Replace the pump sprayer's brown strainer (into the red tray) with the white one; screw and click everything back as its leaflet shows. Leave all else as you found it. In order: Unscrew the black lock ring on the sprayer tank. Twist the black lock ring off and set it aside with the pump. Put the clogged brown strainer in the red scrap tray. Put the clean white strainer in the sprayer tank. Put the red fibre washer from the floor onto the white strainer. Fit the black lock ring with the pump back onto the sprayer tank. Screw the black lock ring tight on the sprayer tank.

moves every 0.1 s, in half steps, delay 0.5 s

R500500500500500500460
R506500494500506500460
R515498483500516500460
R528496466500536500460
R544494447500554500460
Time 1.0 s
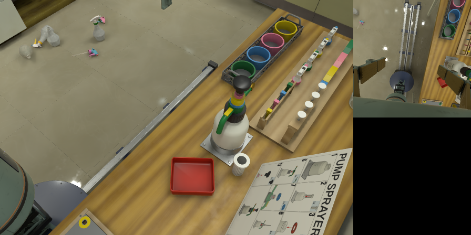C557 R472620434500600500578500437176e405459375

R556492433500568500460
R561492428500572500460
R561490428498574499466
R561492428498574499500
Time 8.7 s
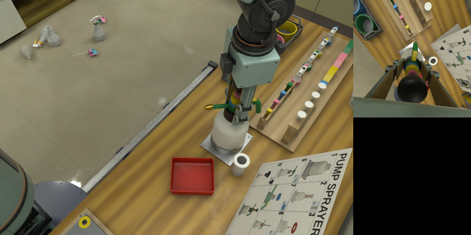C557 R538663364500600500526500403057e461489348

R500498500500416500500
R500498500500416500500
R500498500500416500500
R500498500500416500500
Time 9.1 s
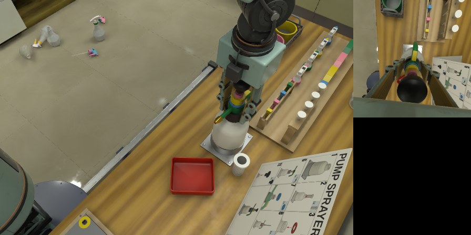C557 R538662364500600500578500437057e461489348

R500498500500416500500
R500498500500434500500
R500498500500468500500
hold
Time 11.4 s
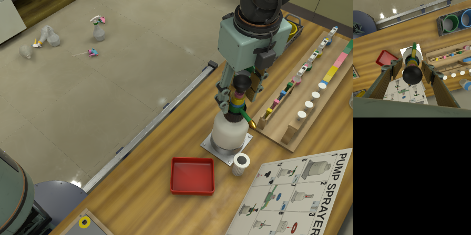C557 R538649364501600500592499540073e454482346

R501500498500582500500
R500500500500582500500
R500500500500580500500
R500500500500580500500
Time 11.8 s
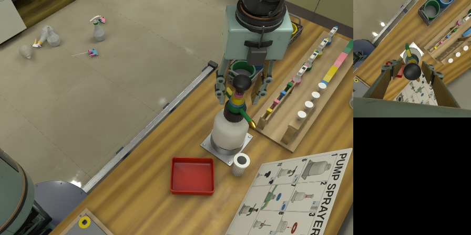C557 R538647364500600500600500490073e453481346

R499500502500582500500
R500500500500582500500
R500502500500582500500
R500500500500582500500
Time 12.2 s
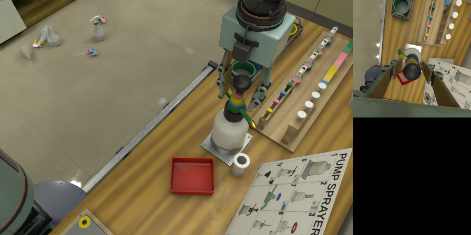C557 R538647364500600500576500435073e453481346

R500500500500582500500
R500500500500580500500
R500500500500580500500
R500500500500582500500
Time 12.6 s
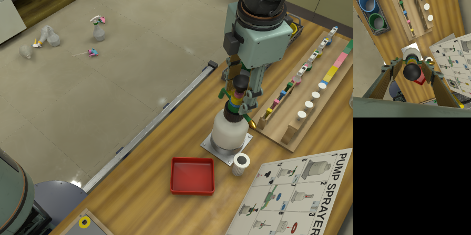C557 R538647364500600500525500403073e453481346

R500500500500582500500
R500500500500582500500
R500502500500580500500
R500512500500566500500
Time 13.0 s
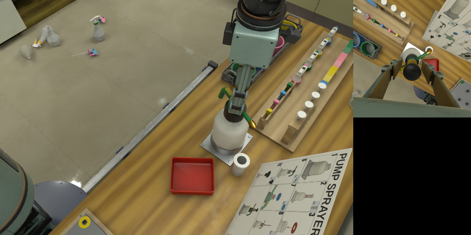C557 R538647364500600500466500406073e453481346

R500526500500550500500
R500550500500528500500
R500568500500510500500
R500562500
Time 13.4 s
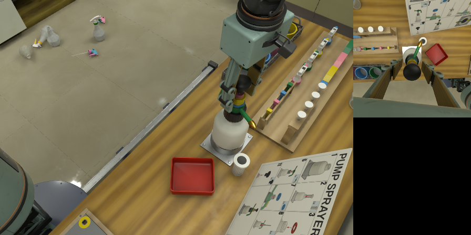C557 R538647364500600500418500442073e453481346

R500542500501500498472
R500518500
R500508500
hold
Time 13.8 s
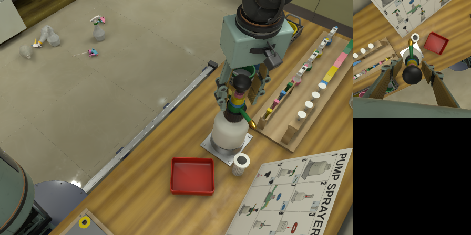C557 R538652364500600500403500477073e456484347

hold
hold
hold
R500498500500490500500
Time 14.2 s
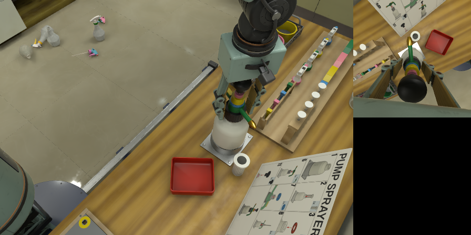C557 R538662364500600500402500478071e461489347

R500498500500478500500
R500498500500454500500
R500498500500432500500
R500498500500420500500
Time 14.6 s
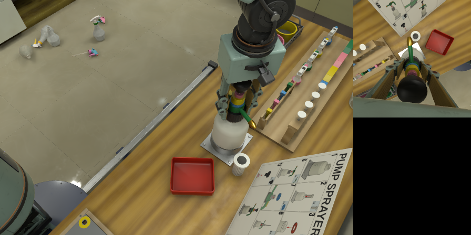C557 R538662364500600500402500478056e461489347

R500498500500418500500
R500498500500416500500
R500498500500416500500
R500498500500416500500
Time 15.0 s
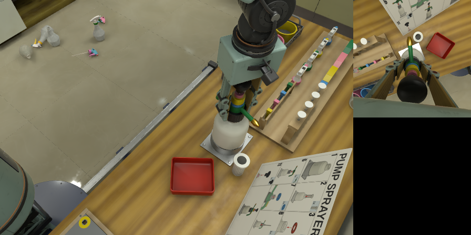C557 R538662364500600500408500461056e461489347

R500498500500418500500
R500498500500418500500
R500498500500416500500
R500498500500416500500
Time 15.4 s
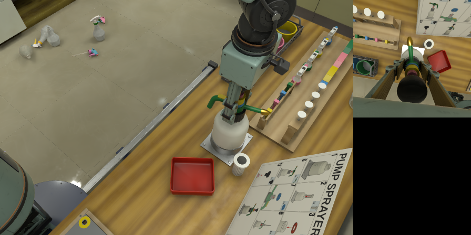C557 R538662364500600500446500416056e461489348

R500498500501418498500
R500498500500418500500
R500498500500416500500
R500498500500416500500
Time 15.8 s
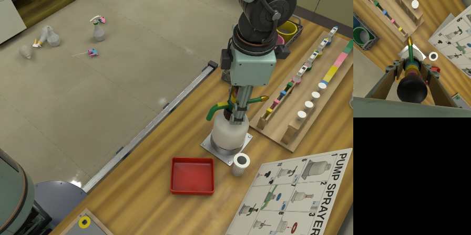C557 R538662364500600500505500400056e461489348

R500498500500418500500
R500498500500418500500
R500498500500416500500
R500498500500416500500
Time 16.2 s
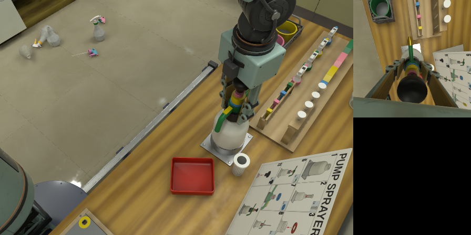C557 R538662364500600500562500421056e461489348

R500498500500418500500
R500498500500418500500
R500498500500416500500
R500498500500416500500
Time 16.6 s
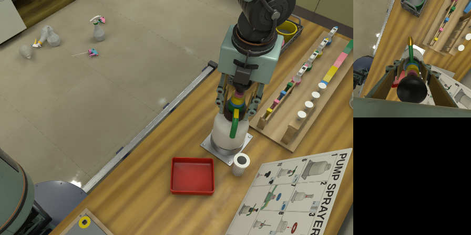C557 R538662364500600500596500472056e461489348

R500498500500416500500
R500498500500418500500
R500498500500418500500
R500498500500426500500
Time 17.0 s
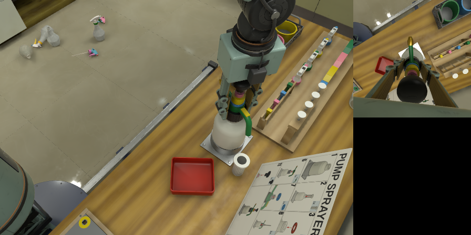C557 R538662364500600500595500532056e461489348

R500498500500446500500
R500498500500468500517
R500498500500486500500
hold
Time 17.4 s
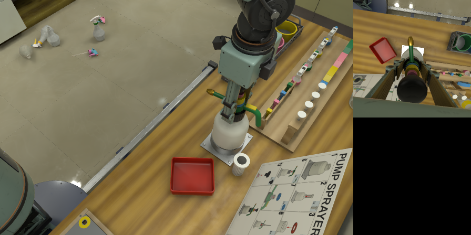C557 R538662364500600500558500581056e461489348

R500500500
hold
hold
hold
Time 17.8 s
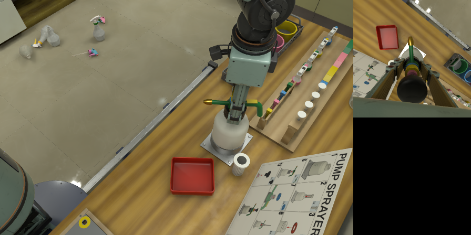C557 R538662364500600500520500598056e461489348

hold
R500486500
R500470500
R500446500
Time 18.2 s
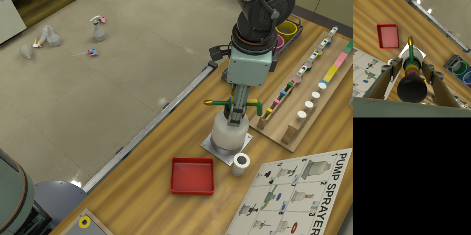C557 R538661364500600500519500598073e461489348

R500432500500504500500
R500440500499522502500
R500460500499540502500
R500484500501560503500
R500494500502576501500
R500500500500582500500
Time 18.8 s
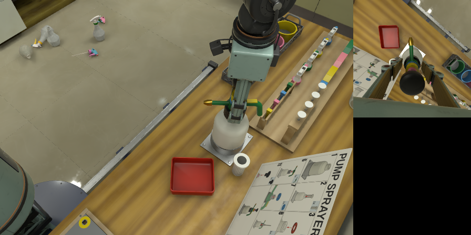C557 R538656364501600500519500598073e457485347

R500502500500582500500
R500500500500582500500
R500500500500584500500
R500500500500584500500
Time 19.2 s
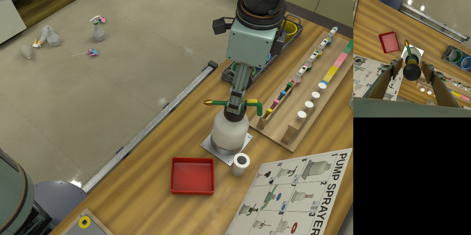C557 R538646364500600500545500589073e453481346

R500500500500584500500
R500500500500584500500
R500500500500582500500
R500500500500582500500
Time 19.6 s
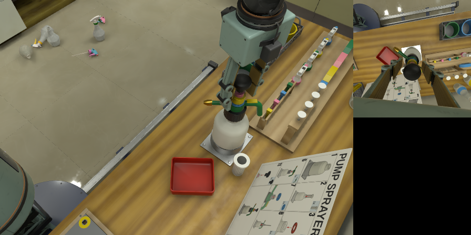C557 R538646364500600500588500548073e453481346

R500500500500584500500
R500500500500584500500
R500500500500582500500
R500500500502582501500
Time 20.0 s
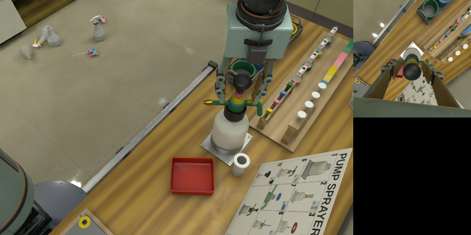C557 R538646364500600500599500487073e453481346

R500500500502584501500
R500500500500584500500
R500500500500584500500
R500500500500584500500
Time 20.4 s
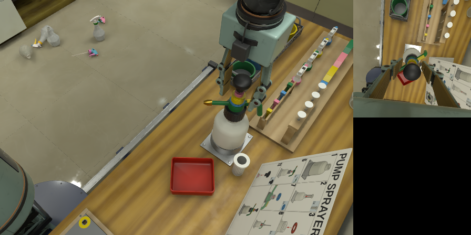C557 R538646364500600500573500432073e453481346

R500500500500582500500
R499500502500582500500
R500500500500584500500
R501500498500584500500
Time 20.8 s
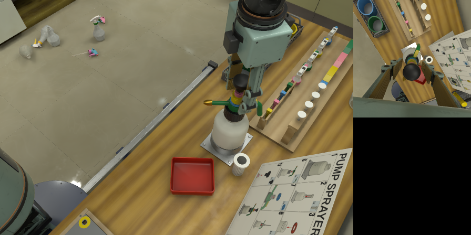C557 R538646364500600500520500402073e453481346

R500500500500582500500
R500500500500582500500
R500500500500584500500
R500500500500584500500
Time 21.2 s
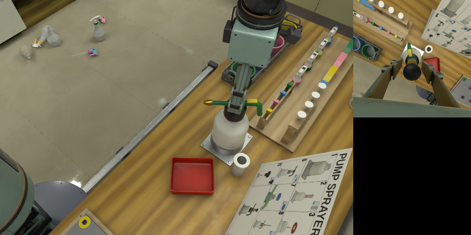C557 R538646364500600500460500408073e453481346

R500500500500584500500
R500500500500582500500
R500500500500582500500
R500500500500584500500
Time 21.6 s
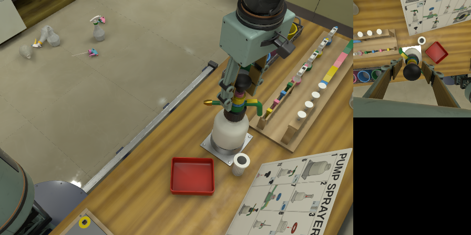C557 R538646364500600500414500449073e453481346

R500500500500584500500
R500500500500582500500
R500508500500572500500
R500520500500558500500
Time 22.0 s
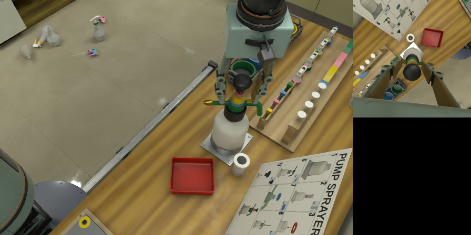C557 R538646364500600500400500509073e453481346

R500542500500538500500
R500564500500518500500
R500568500
R500550500
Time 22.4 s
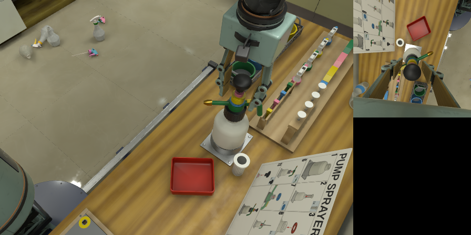C557 R538646364500600500424500565073e453481346

R499526502501498498472
R500510500
R500502500
hold
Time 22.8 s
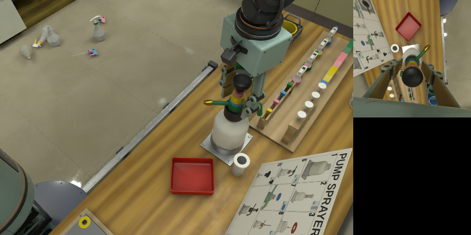C557 R538654364499600500447500585073e457485347

hold
hold
R500500500500494500500
R500500500500482500500
